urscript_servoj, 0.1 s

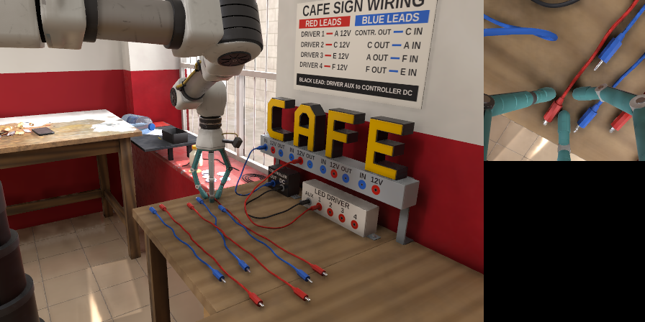R joints 89 12 -115 94 86 -65 -98, 545 56 12, -1 1 -100, -100 -2 1, 24, tips 0 -19 200, 16 9 200, -16 9 200. Torso joints 391. Base. Camera 54 -809 433, 54 78 -30, 82 -57 0
servoj([1.5608, 0.2076, -1.9987, 1.6429, 1.5083, -1.1362, -1.7028])
rq_move(220)
set_thumb([0.000, -0.019, 0.200])
set_index([0.016, 0.009, 0.200])
set_middle([-0.016, 0.009, 0.200])
set_torso([0.391])
set_base([0.000, 0.000, 0.0000])

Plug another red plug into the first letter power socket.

servoj([1.5587, 0.2078, -2.0001, 1.6442, 1.5046, -1.1333, -1.6997])
rq_move(221)
set_thumb([0.000, -0.018, 0.199])
set_index([0.017, 0.010, 0.199])
